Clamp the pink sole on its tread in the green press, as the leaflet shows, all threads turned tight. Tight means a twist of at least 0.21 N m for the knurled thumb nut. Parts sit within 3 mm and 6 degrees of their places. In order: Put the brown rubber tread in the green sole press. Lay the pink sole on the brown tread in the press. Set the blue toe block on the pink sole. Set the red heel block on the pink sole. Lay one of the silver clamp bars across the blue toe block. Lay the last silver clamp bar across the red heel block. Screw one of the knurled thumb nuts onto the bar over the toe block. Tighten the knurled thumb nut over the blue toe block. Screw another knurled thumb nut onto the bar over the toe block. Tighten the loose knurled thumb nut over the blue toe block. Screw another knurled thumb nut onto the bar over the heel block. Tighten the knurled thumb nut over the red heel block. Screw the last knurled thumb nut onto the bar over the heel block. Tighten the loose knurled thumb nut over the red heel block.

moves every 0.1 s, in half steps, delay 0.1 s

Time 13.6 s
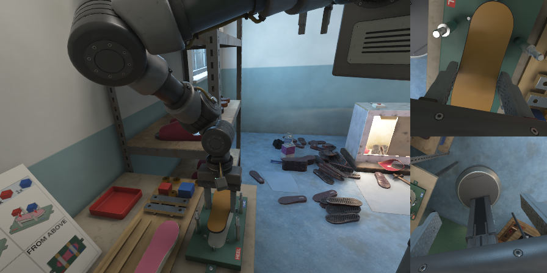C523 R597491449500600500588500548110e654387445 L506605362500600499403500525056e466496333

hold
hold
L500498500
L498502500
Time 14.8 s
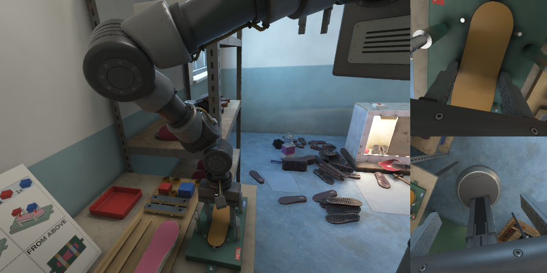C523 R597491449500600500588500548110e654387445 L506616362500600500403500526056e468502336

hold
L501500498500500500520
hold
L500500500
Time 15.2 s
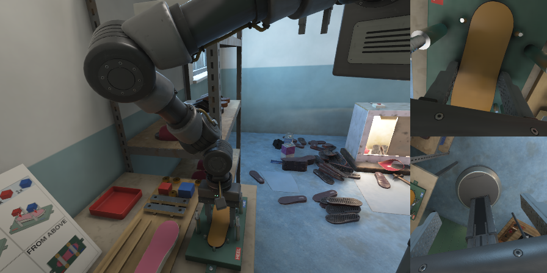C523 R597491449500600500588500548110e654387445 L506616362500600500403500526056e468502336

hold
hold
L500500500
L500490500
L500468498
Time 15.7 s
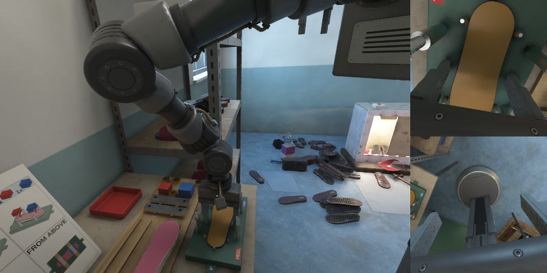C523 R597491449500600500588500548110e654387445 L506616362500600500403500526076e468502336

L488442493
L468420481
L442424467
L416448451
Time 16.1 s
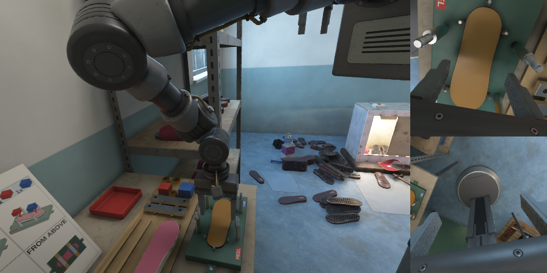C523 R597491449500600500588500548110e654387445 L503606361500600500403500526076e466494329

L397474443500498500500
L390490439
L392498440500498500500
L395500444
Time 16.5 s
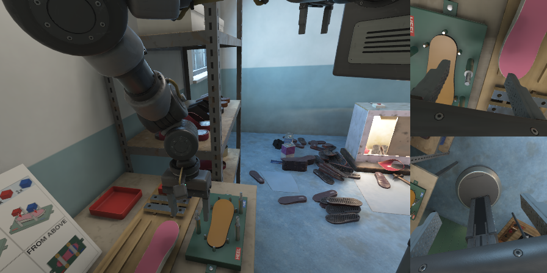C523 R597491448500600500588500548110e654387445 L483598350500600501403500525076e468482310

L417508455
L450522473
L478524487
L493514496
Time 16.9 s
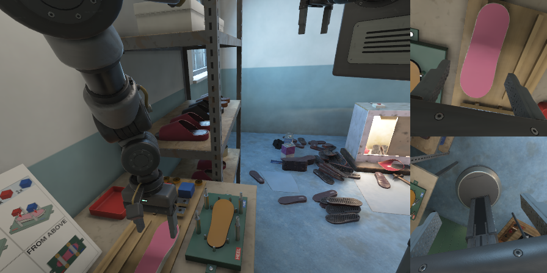C523 R597491448500600500588500548110e654387445 L466600340500600501403500525076e469480304

hold
hold
hold
hold
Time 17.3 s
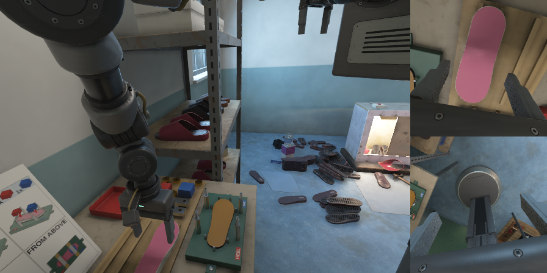C523 R597491449500600500588500548110e654387445 L465602340500600500403500525076e469480305

L500518502
L500538502
L500554502e491528537
L500558502e489532548
